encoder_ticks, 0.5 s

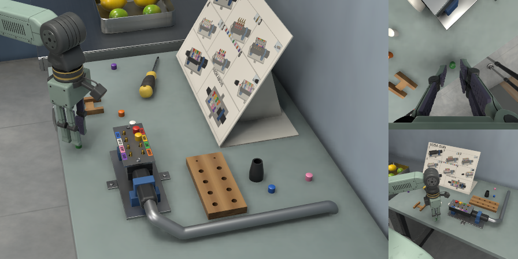R joints -82 104 66 130 64 98 -13, 543 76 44, 0 0 -100, -64 -77 0, 28. Torso joints 583. Camera 521 -1103 905, 19 78 -60, 97 -24 0
1110,3236,2799,3530,2772,3165,1901,28,583

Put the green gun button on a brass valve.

1109,3225,2822,3540,2793,3154,1901,28,583
